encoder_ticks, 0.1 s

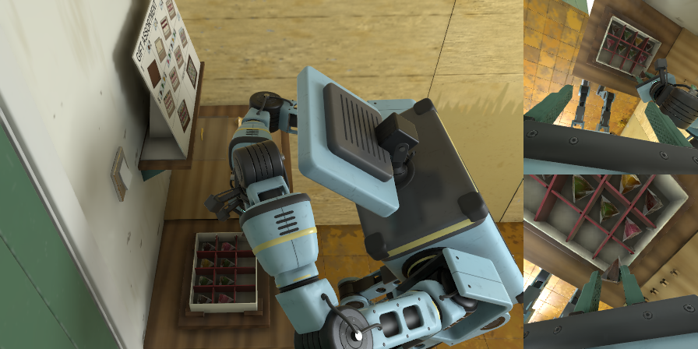R joints 125 25 -82 109 92 -99 37, 460 -70 115, 3 -3 -100, 73 -69 4, 30. L joints 151 29 -72 91 -61 110 -100, 452 112 371, 3 -16 -99, 11 -98 16, 110. Torso joints 312. Camera 473 723 1150, -4 -69 -72, -100 7 -1
3467,2328,1119,3283,3100,916,2474,30,3765,2378,1232,3084,1356,3296,915,110,312

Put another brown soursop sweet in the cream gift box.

3465,2212,1119,3178,3084,926,2302,25,3764,2379,1232,3085,1355,3295,915,110,313
